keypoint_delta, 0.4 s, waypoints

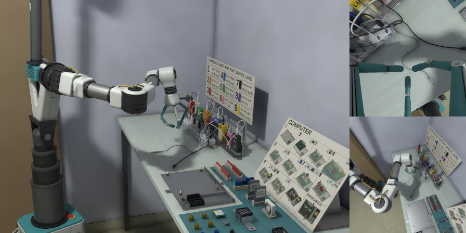R 24 703 1921, 18 98 3, -74 15 -65, 24, tips 0 -18 168, 16 9 168, -16 9 168. Base. Camera 796, 0 31 95, 100 -1 0

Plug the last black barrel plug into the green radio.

R503565334453511491460498495t500500500i500500500m500500500 B500500500
